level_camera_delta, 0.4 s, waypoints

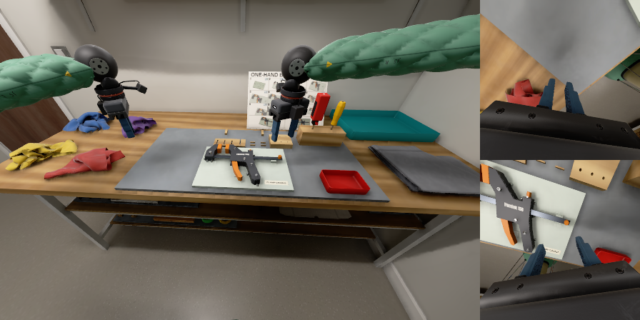R 147 278 478, -2 100 1, 90 2 43, 60. L -386 280 500, 0 100 0, 45 0 -89, 21. Base. Head 3 39. Camera 435, 0 63 78, 100 0 0

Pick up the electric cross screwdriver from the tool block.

R584435584501446498500 L500500500500500500500 B500500500
